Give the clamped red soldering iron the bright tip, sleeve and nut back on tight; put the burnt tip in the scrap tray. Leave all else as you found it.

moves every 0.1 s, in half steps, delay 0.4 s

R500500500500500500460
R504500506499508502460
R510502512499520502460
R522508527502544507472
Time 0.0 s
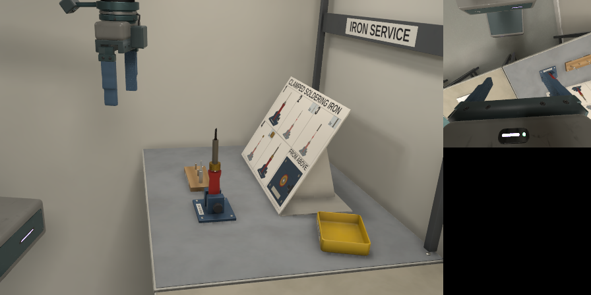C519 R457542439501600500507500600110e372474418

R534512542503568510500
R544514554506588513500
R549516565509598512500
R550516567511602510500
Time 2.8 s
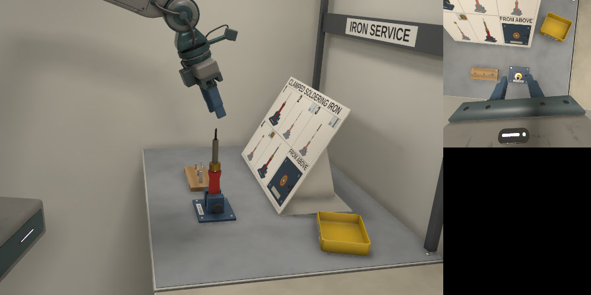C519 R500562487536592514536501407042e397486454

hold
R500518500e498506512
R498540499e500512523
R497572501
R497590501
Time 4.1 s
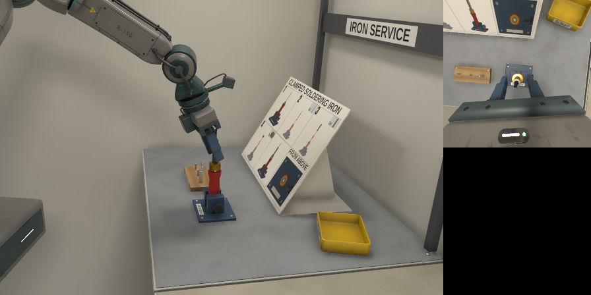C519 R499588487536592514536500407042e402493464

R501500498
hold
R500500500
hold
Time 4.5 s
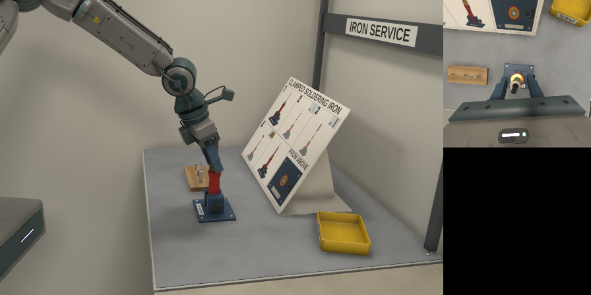C519 R499594487536592514536500407042e404494465

hold
hold
R500500500500500500460
R500500500500500500460
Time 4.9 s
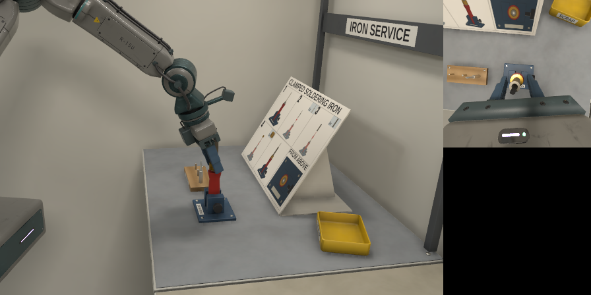C519 R499594487536592514536500407042e404494465

R500500500500500500467
hold
R500500500501490498500
R500498500501472498500
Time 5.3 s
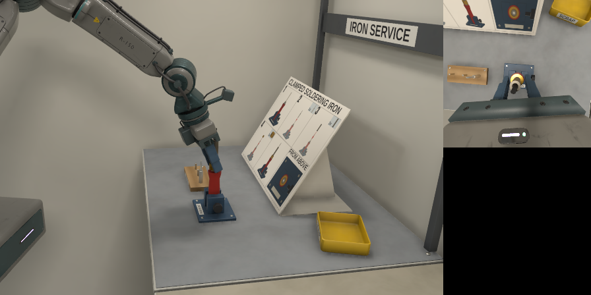C519 R499594487536592514536500407026e404494465

R499498502500450500500
R499498502500430500500
R499498502502410501500
R499498502502392501500
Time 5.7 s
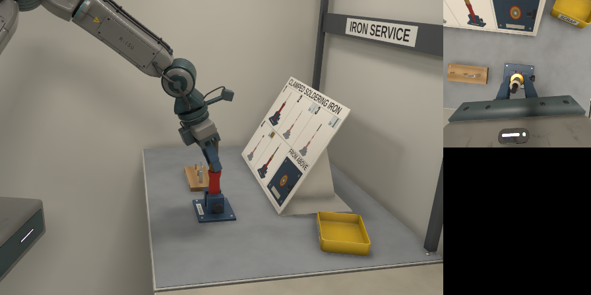C519 R499594487536592516540500409026e405494464

R499496502502382501500
R497496501503380499500
R497496501503380499500
R497496501503378499500
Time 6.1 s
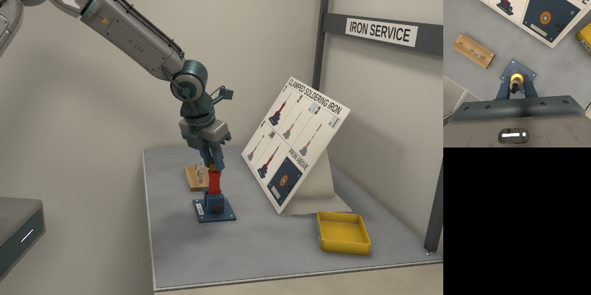C519 R499594487522592531582500442026e413492453

R498496499502378501500
R498496499502380501500
R499496497502380501500
R499496497502380501500
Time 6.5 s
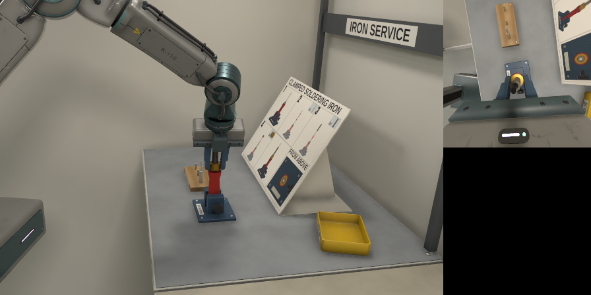C519 R499594487491592537597500524025e427498445

R499496497502380501500
R499496496502380501500e517548540
R499496496502380501500
R499496496502380501500
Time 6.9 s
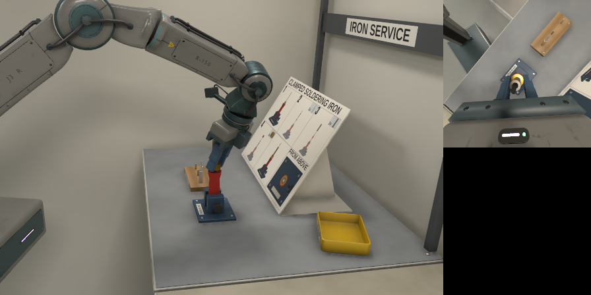C519 R498594487466592517545500589025e440510446

R499496496502380501500
R501496496502380501500
R501496496502380501500
R501496496502378501500
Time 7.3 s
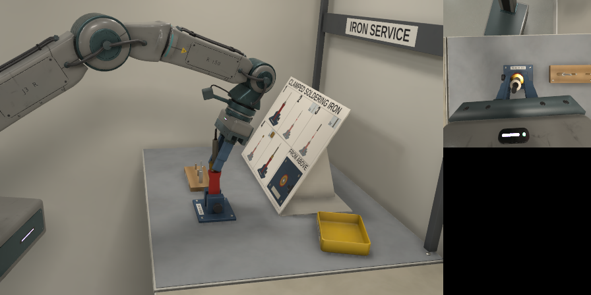C519 R498594487464592485462500592025e444520454

R501496498500378500500
R503496499500380500500
R503496499502380501500
R503496499502380501500
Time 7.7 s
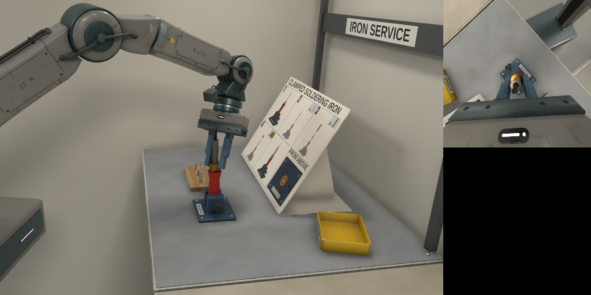C519 R498594487488592463405500531025e439516458

R503496499500380500500
R503496499500380500500
R503496499500380500500
R503496499502380501500
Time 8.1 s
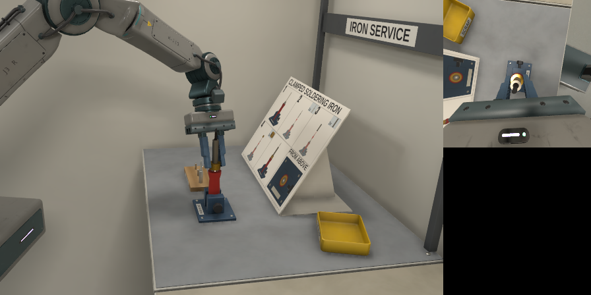C519 R499594487520592467415500448025e430504453

R502496501502386501500
R500496500503398499500
R501496498503418499500
R501494498503438499500
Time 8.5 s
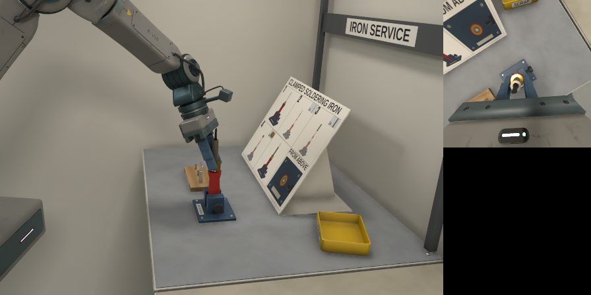C519 R499594487538592493484500401025e425494440

R501494498503460499500
hold
hold
hold
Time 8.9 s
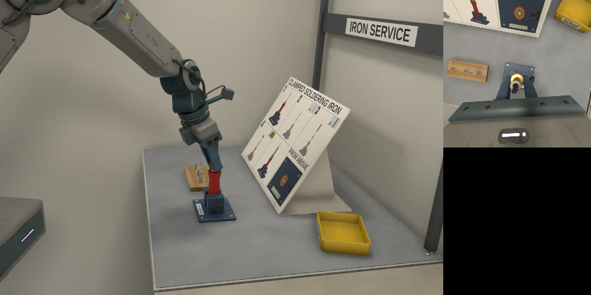C519 R499594487534592519549500413025e428493423

R501494498502502501511
hold
hold
R500502500500500500500
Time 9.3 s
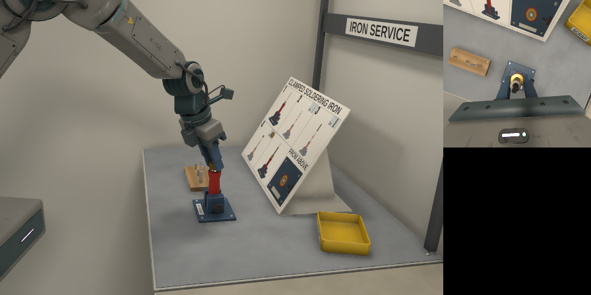C519 R499594487531592523560500420025e430494418

R500504500500510500500
R498504499500526500500
R497504501500548500500
R497504501498572499500
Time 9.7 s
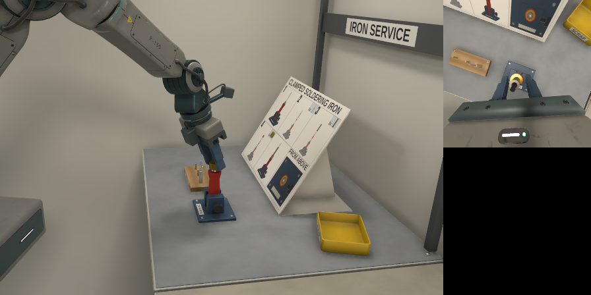C519 R499593487531592523559500420036e430494417

R500500500498592499500
R500498500498608499500
R501498496500618500500
R499500497498622499500
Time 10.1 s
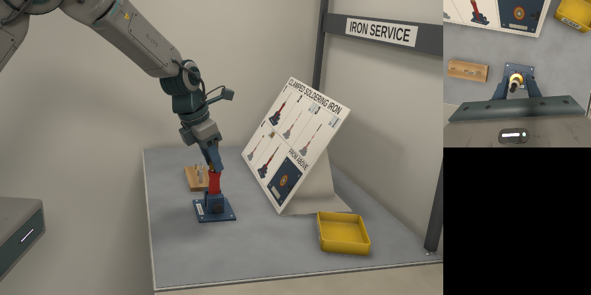C519 R499594487536592515538500408036e428493423

R499500497498622499500
R498500499498620499500
R499500497500620500500
R499500497500620500500
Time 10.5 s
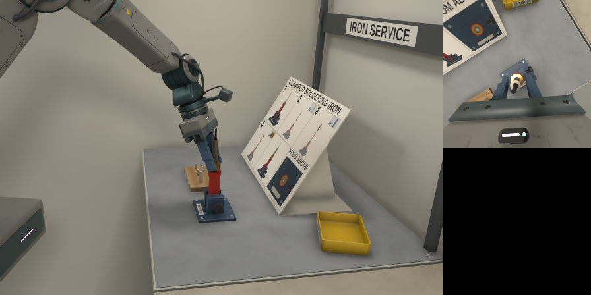C519 R499594487536592486463500407036e424493440

R496500499499620502500
R496500499497620501500
R498500499497620501500
R498500499498620499500
